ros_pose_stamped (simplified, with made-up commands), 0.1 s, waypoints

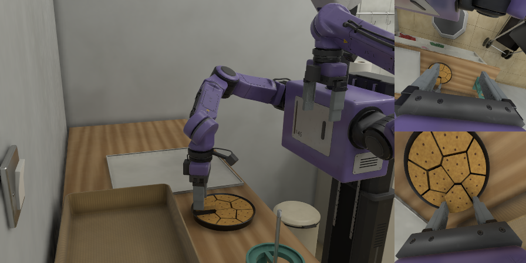R 531 68 50, 1 1 -100, 46 89 1, 58. L 260 200 318, 0 0 -100, 0 100 0, 94. Base. Camera 866 954 566, -33 -89 -32, -94 34 1
right_pose: {position: {x: 0.5306, y: 0.0678, z: 0.0499}, orientation: {x: 0.237, y: 0.972, z: 0.007, w: 0.001}}
right_gripper: {position: 0.0583}
left_pose: {position: {x: 0.2604, y: 0.1996, z: 0.3179}, orientation: {x: -0.001, y: 1.000, z: 0.000, w: 0.000}}
left_gripper: {position: 0.0940}
base: {forward: 0.0000, left: 0.0000, turn_left: 0.000}

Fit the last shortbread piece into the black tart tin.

right_pose: {position: {x: 0.5305, y: 0.0676, z: 0.0472}, orientation: {x: 0.239, y: 0.971, z: 0.008, w: 0.002}}
right_gripper: {position: 0.0562}
left_pose: {position: {x: 0.2597, y: 0.1998, z: 0.3179}, orientation: {x: -0.001, y: 1.000, z: 0.000, w: 0.000}}
base: {forward: 0.0001, left: 0.0000, turn_left: 0.000}
